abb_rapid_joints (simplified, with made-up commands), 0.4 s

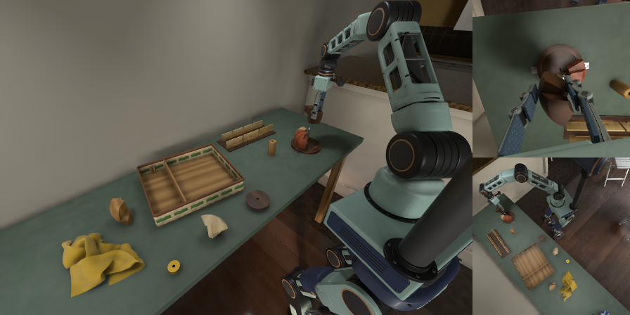R joints 26 45 0 72 0 64 -50, 575 -262 188, -1 0 -100, -42 91 0, 53. Torso joints 368. Base. Camera -120 544 643, 72 -36 -60, -46 -89 -1
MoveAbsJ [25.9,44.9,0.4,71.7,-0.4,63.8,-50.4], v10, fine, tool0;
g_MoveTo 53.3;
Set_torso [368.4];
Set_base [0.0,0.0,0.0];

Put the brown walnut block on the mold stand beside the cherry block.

MoveAbsJ [28.7,52.1,1.3,69.1,-1.8,58.8,-58.0], v200, fine, tool0;
g_MoveTo 50.2;
